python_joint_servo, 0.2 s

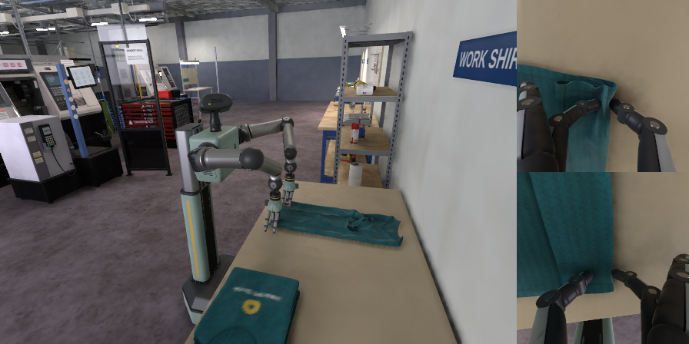R joints 105 28 -122 120 -64 -1 -86, 426 -139 20, 1 -3 -100, -9 -100 3, 28, tips 0 -24 144, 23 100 131, 0 21 146, -23 101 130. L joints 103 30 -120 114 -58 2 78, 454 110 19, -1 -10 -99, 7 99 -11, 10, tips 0 19 143, 23 -96 135, 0 -9 142, -23 -99 132. Torso joints 681. Base. Camera 722 -1385 822, -27 89 -36, 96 28 -3
right.servo_j([1.840, 0.488, -2.134, 2.096, -1.111, -0.014, -1.508])
right.gripper.move(0.028)
right.move_thumb(0.000, -0.024, 0.144)
right.move_index(0.023, 0.100, 0.131)
right.move_middle(0.000, 0.021, 0.146)
right.move_ring(-0.023, 0.101, 0.130)
left.servo_j([1.795, 0.528, -2.093, 1.997, -1.019, 0.035, 1.357])
left.gripper.move(0.010)
left.move_thumb(0.000, 0.019, 0.143)
left.move_index(0.023, -0.096, 0.135)
left.move_middle(0.000, -0.009, 0.142)
left.move_ring(-0.023, -0.099, 0.132)
torso.move(0.681)
base.move(0.000, 0.000, 0.000)

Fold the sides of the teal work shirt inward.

right.servo_j([1.837, 0.479, -2.135, 2.090, -1.114, -0.013, -1.504])
right.gripper.move(0.021)
right.move_thumb(0.000, -0.021, 0.145)
right.move_index(0.023, 0.102, 0.129)
right.move_middle(0.000, 0.018, 0.146)
right.move_ring(-0.023, 0.103, 0.129)
left.servo_j([1.792, 0.525, -2.090, 1.995, -1.017, 0.034, 1.359])
left.gripper.move(0.000)
left.move_thumb(0.000, -0.006, 0.132)
left.move_index(0.023, -0.092, 0.137)
left.move_middle(0.000, 0.020, 0.125)
left.move_ring(-0.023, -0.093, 0.137)
